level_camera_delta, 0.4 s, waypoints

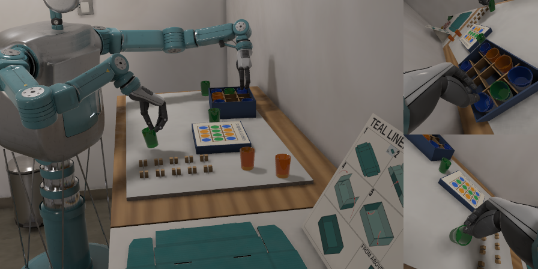R -165 523 1516, 0 100 0, 100 0 4, 0, tips 16 40 124, 21 54 126, 4 54 125. L 145 519 1969, 0 100 6, -10 -6 99, 12, tips 16 -33 124, 22 -60 125, 4 -60 125. Base. Camera 613, -1 34 94, 100 3 0

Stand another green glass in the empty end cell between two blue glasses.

R553432491500489500500t501514495i499491497m500497498 L497479439498490500502t500501500i499498500m500499500 B500500500
